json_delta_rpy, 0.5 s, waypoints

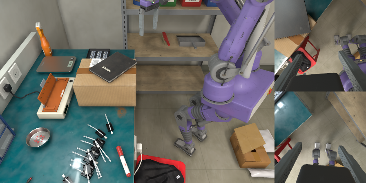R 508 88 320, 0 0 -100, 0 -100 0, 80. L 255 358 341, 0 0 -100, 0 -100 0, 80. Camera -301 997 764, 50 -51 -70, -71 -70 1

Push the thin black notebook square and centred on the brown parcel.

{"right": {"position": {"x": 0.0, "y": 0.0, "z": 0.1}}, "left": {"position": {"x": -3.6, "y": 158.9, "z": -112.1}, "rotation": {"roll": 0.0, "pitch": -0.2, "yaw": 4.5}}}
